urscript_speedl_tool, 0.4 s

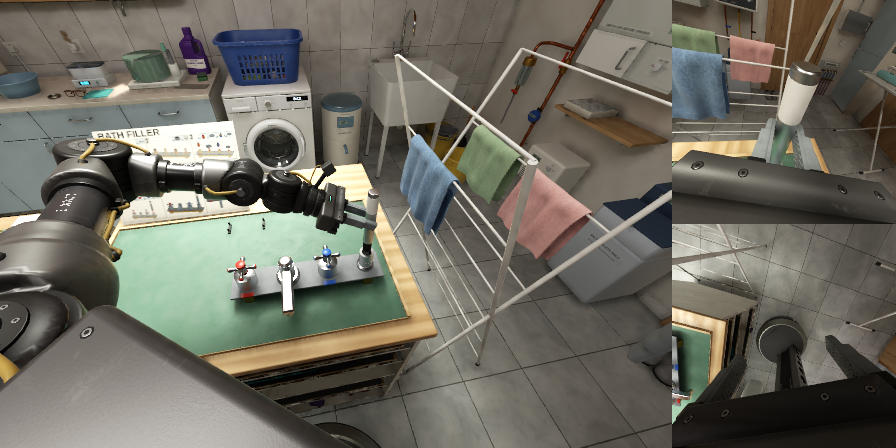R 393 321 57, 0 100 0, 64 0 -77, 110. L 80 424 421, 94 34 -7, -8 0 -100, 24. Base. Camera 647, 0 72 69, 100 0 0

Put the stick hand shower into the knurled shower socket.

speedl(in_tool([0.000, 0.000, 0.000, 0.00, 0.00, 0.00]), a=5) # right
rq_move(0) # right
speedl(in_tool([-0.017, 0.000, 0.007, 0.00, 0.00, 0.00]), a=5) # left
rq_move(255) # left
set_base([0.000, 0.000, 0.000])
